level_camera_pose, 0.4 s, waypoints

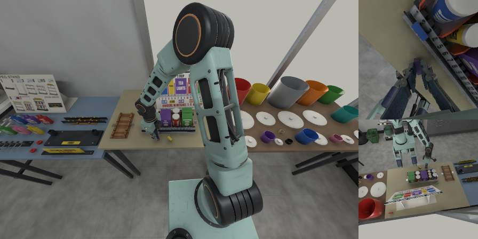R -144 639 379, 1 100 0, 40 -1 92, 13. Base. Camera 1477, 0 78 62, 100 0 0
R464660345501600500540499592013 B500500500

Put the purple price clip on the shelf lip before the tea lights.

R464654345501600501540499592009
